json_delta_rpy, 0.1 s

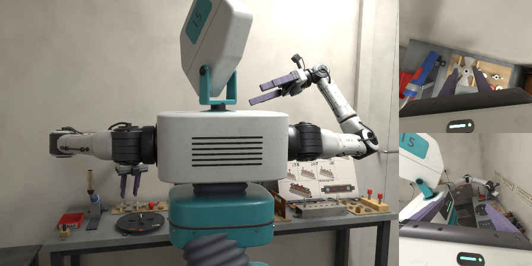R 311 -184 500, -13 94 -31, 93 1 -36, 128. L 554 316 71, 30 16 -94, 47 -88 0, 45. Base. Camera -735 133 485, 99 -10 -11, -10 -99 0

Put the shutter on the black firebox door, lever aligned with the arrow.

{"left": {"position": {"x": 0.5, "y": 0.1, "z": -2.7}}}
